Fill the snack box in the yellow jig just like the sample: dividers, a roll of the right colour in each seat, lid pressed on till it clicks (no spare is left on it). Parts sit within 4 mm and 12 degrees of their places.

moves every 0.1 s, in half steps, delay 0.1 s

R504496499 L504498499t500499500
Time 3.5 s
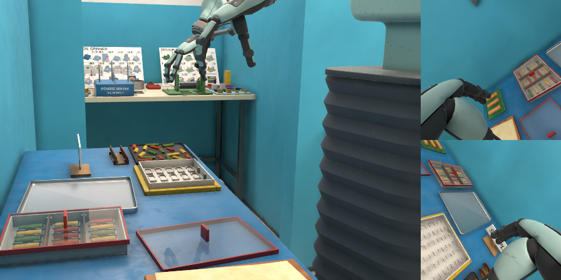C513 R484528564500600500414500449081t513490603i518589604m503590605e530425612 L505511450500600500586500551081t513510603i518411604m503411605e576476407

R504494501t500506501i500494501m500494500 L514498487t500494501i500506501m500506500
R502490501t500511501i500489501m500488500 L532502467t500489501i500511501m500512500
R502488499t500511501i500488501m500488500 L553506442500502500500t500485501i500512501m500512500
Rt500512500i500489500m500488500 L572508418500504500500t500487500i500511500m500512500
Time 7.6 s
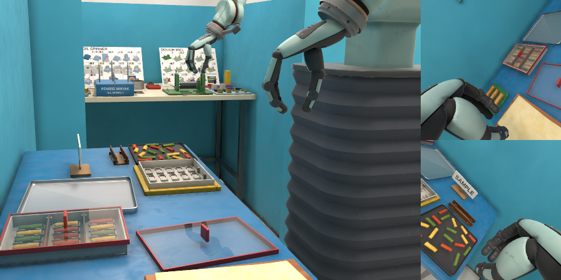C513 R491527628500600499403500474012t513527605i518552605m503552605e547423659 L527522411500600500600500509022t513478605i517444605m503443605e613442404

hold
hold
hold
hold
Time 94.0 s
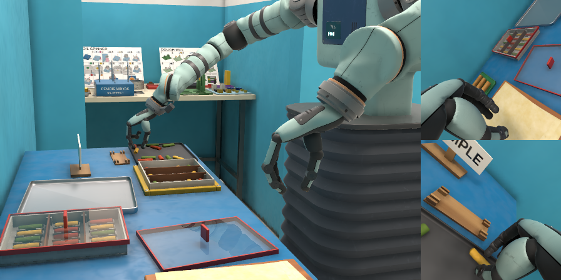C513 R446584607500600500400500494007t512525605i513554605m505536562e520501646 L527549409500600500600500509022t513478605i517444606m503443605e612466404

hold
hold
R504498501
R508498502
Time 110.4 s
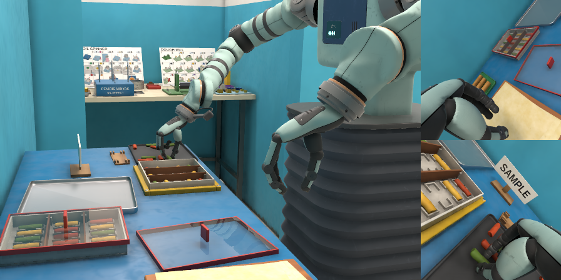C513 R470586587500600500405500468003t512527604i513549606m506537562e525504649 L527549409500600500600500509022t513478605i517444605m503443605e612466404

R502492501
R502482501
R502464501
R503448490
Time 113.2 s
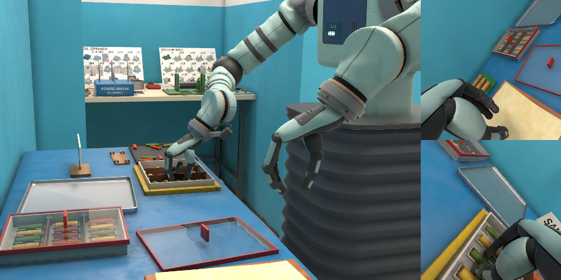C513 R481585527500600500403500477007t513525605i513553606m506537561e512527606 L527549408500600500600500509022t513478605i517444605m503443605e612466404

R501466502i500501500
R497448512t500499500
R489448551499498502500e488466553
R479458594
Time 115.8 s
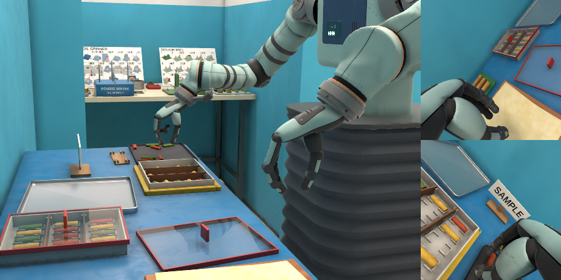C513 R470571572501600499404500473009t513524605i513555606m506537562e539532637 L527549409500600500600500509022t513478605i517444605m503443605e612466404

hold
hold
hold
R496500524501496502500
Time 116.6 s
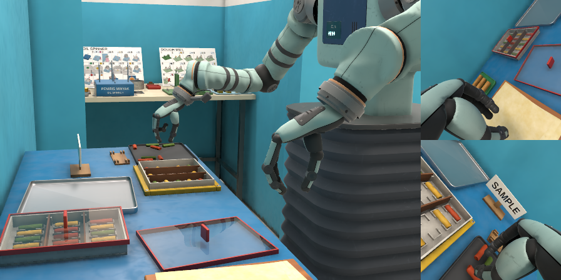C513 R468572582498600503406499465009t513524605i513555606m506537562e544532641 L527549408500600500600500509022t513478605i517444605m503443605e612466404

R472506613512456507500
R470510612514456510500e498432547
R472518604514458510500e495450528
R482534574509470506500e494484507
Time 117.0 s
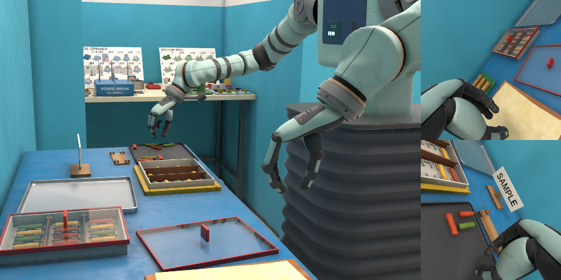C513 R461575607490599511423499436009t513524605i513555606m506537562e544516654 L527549409500600500600500509022t513478605i517444605m503443605e612466404

R491548541505482503500
R498540516503492503500
R501518502
R502504499
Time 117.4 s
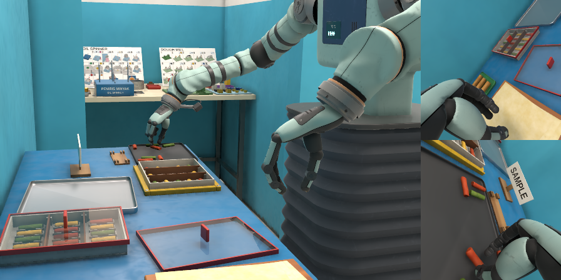C513 R458584618484598513434499425009t513524605i513555606m506537562e543516654 L527549409500600500600500509022t513478605i517444606m503443605e612466404

hold
R502498501
hold
hold
R502504499500498500500
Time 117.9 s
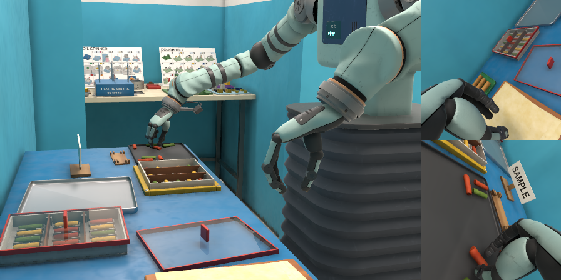C513 R458585618484598514434500425009t513524605i513555606m506537562e543517653 L527549409500600500600500509022t513478605i517444606m503443605e612466404

R502508499
R502506501500498500500
hold
hold
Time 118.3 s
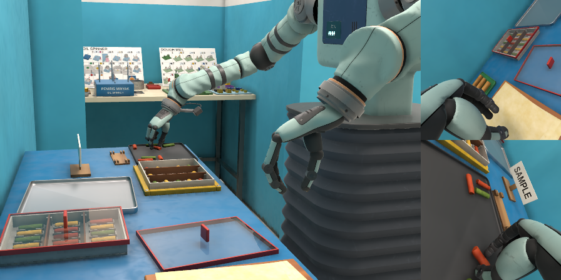C513 R458586618484598513435500424009t513524605i513554606m506537562e543517653 L527549409500600500600500509022t513478605i517444605m503443605e612466404

hold
Rt500504500i500496500
Rt500506500i501494500
R502502501i501493500
Rt500506500i501492500
Rt500505500i501491499
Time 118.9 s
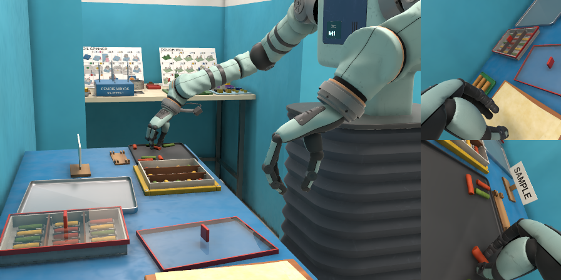C513 R458586617484598513435499424003t513529605i513552606m506537562e543517653 L527549409500600500600500509022t513478605i517444605m503443605e612466404

Rt500502499i501495498
Rm500500499
R503502503
R503498503
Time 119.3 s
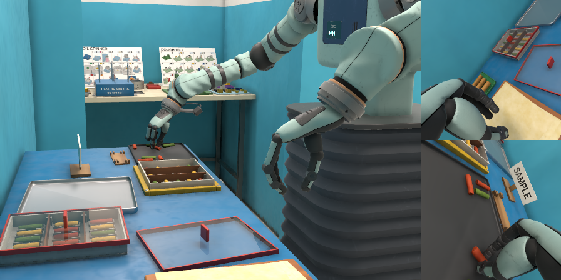C513 R458586617484598513435499424001t512529605i513550606m506537562e543517653 L527549409500600500600500509022t513478605i517444606m503443605e612466404

R501494502
R502486501
R502466499
R503452495500502500500
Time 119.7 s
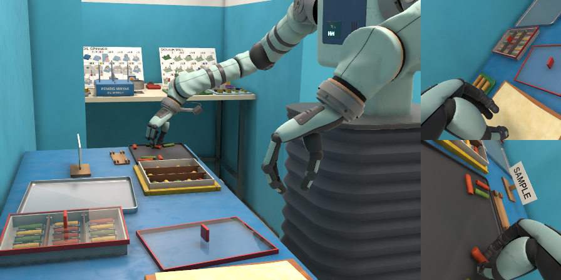C513 R458585617484598513435500424002t512529605i513549606m506537561e543517653 L527549409500600500600500509022t513478605i517444605m503443605e612466404

R514452464500508500500
R527458429500516500500
R538476403500522500500e510540480
R541490391500526500500e509572457
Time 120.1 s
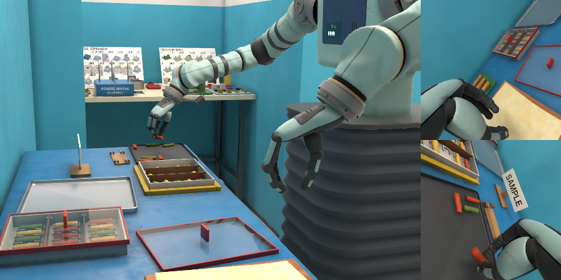C513 R461575609485598515430500429002t512529605i513549606m506537561e544513655 L527549409500600500600500509022t513478605i517444605m503443605e612466404

R540494389500530500500
R538496388498530499500
R541496387498530499500
R540496389500530500500
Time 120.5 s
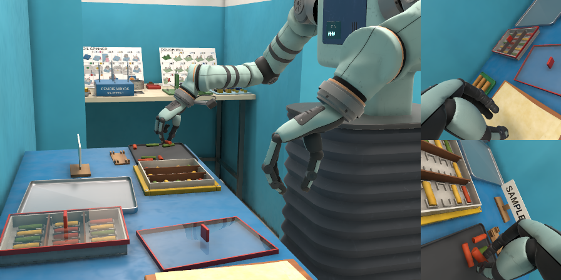C513 R469575585489598518417500445002t512529605i513549606m506537561e545530643 L527549409500600500600500509022t513478605i517444606m503443605e612466404

R542498389500530500500
R542498389500528500500
R541504391500526500500
R537512400500522500500
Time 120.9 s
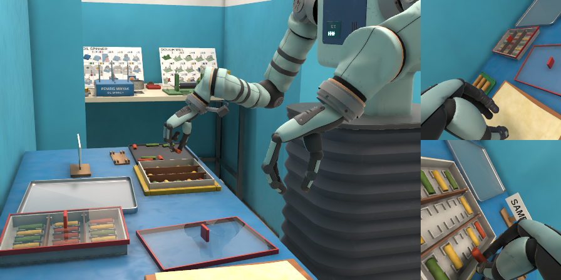C513 R478574560493598519406500465002t512529605i513549606m506537561e546546619 L527549409500600500600500509022t513478605i517444606m503443605e612466404

R527528431502514501500
R516542465500506500500
R507538489
R504526501
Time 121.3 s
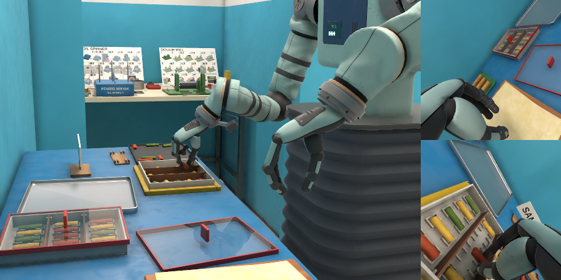C513 R484581544495598521403500477002t512529605i513549606m506537561e548551602 L527549408500600500600500509022t513478605i517444605m503443605e612466404

R501512504
hold
R502498501
hold
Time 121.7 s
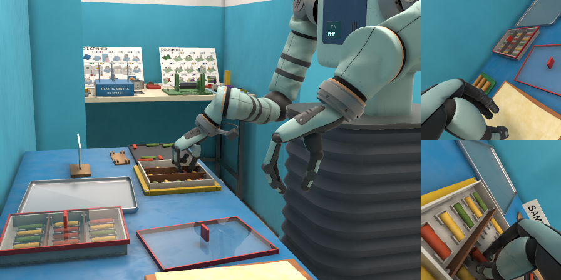C513 R484584544495598520403500476002t512529605i513549606m506537561e549551603 L527549409500600500600500509022t513478605i517444606m503443605e612466404

R501500502500502500500t501502500i500498500
R499502504500504500500t500501500i500499500
R499506502500504500500t500499500i500501500
Rt500499500
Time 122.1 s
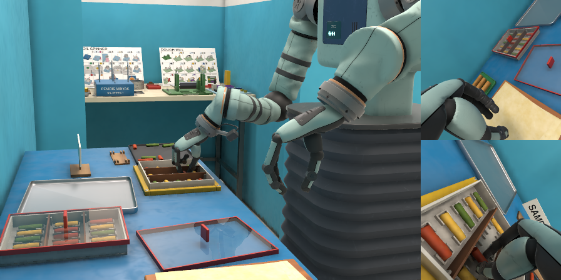C513 R484585544496598520402500478002t512528605i513549606m506537561e549551602 L527549408500600500600500509022t513478605i517444606m503443605e612466404

R501500502t500498500i500502500
Rt500497500i500503500
R501496502t500496500i499505500
R501492502t500498500i499505500e496498501
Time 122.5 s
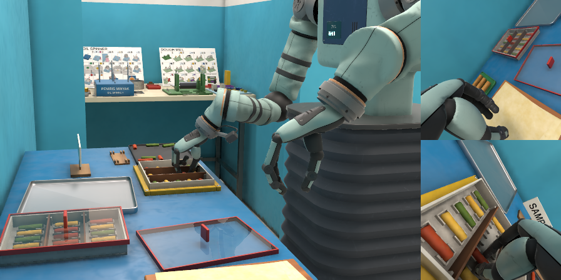C513 R484586543496598521402500479005t512526605i513550606m506537561e549551602 L527549408500600500600500509022t513478605i517444605m503443605e612466404

R499484502e496498501
R499466502i500501500m500500501e498500493
R498452508499506502500e501502488
R480452530497526503500e501502482
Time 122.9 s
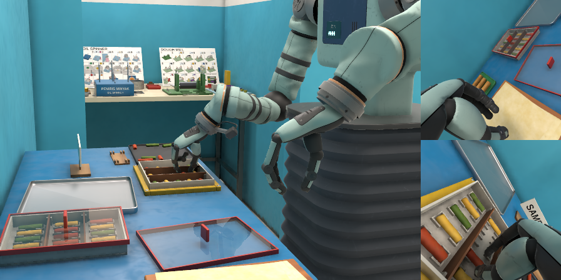C513 R484582544496598520402500479009t512524605i513554606m506537561e548551602 L527549409500600500600500509022t513478605i517444606m503443605e612466404

R459462553495548503500e485496486
R451480561493566504500e474492487
R450492563492576508500e469492484
R450496563492582508500e469492475
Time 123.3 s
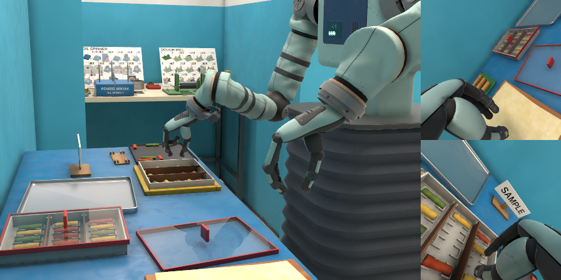C513 R476574553500599517401498511009t512524605i513554606m506537562e546550599 L527549408500600500600500509022t513478605i517444605m503443605e612466404

R451496561492582508500e474492456
R452496562492582508500e481490441
R454498562492582508500e475486438
R455504560492582508500e464478443
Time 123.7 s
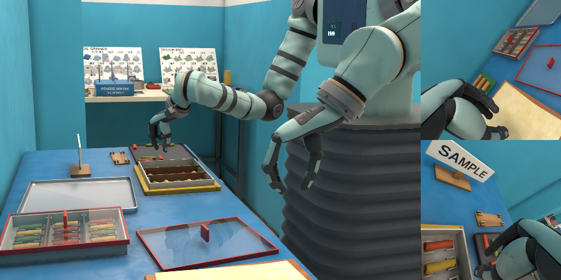C513 R465574566503600509426496567009t512524605i513554606m506537562e540549590 L527549408500600500600500509022t513478605i517444605m503443605e612466404

R458514557492580508500e455472453
R467532545494562507500
R480546530497540503500
R491538516499520504500
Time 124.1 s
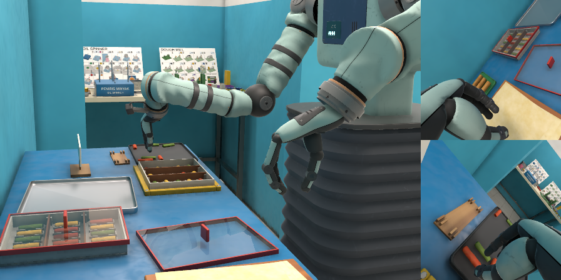C513 R456578577501600501473500596009t512524605i513554606m506537562e532543581 L527549408500600500600500509022t513478605i517444605m503443605e612466404

R498520506
hold
R501500502500500500500
R501498502
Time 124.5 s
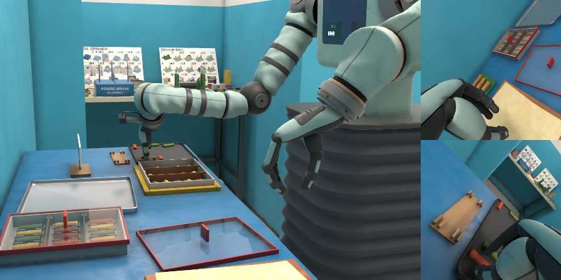C513 R455584579500600500482500598009t512524605i513554606m506537562e530542581 L527549408500600500600500509022t513478605i517444606m503443605e612466404

hold
hold
R501504502
R501510502
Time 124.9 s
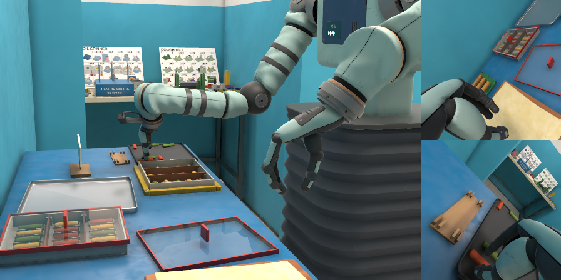C513 R455584579500600500482500598009t512524605i513554606m506537562e530542581 L527549408500600500600500509022t513478605i517444605m503443605e612466404

R501506502500498500500
hold
R501500502
hold
Rt500504500i500496500
Rt500507500i500494500
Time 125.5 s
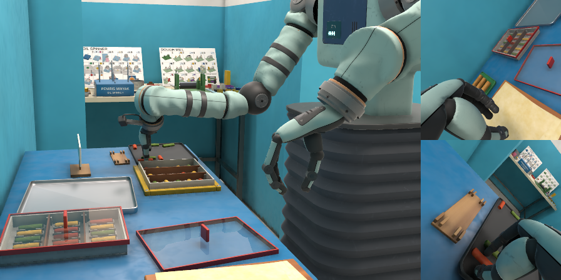C513 R455586579500600500481500598009t512524605i513554606m506537562e530542581 L527549408500600500600500509022t513478605i517444606m503443605e612466404

R501502502i501494500
Rt501507500i501493500
Rt501504499i501497499
hold
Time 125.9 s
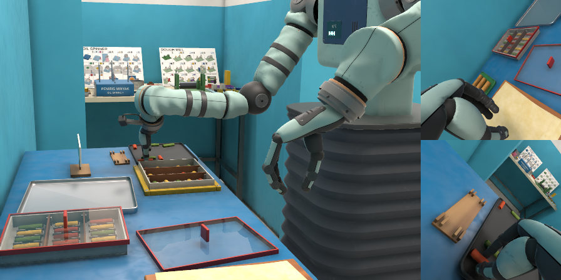C513 R455586579500600500481500598003t512528606i513549606m506537562e530542581 L527549408500600500600500509022t513478605i517444605m503443605e612466404

Rm500500499
R501500502i500499499
R501498502
R501492502
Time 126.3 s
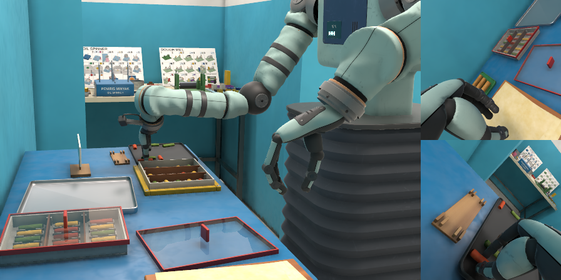C513 R455586579500600500481500598002t512528605i514549605m506537561e530542581 L527549408500600500600500509022t513478605i517444606m503443605e612466404

R501486502
R501468502500498500500
R502454499500490500500
R512454478499466502500e519514515
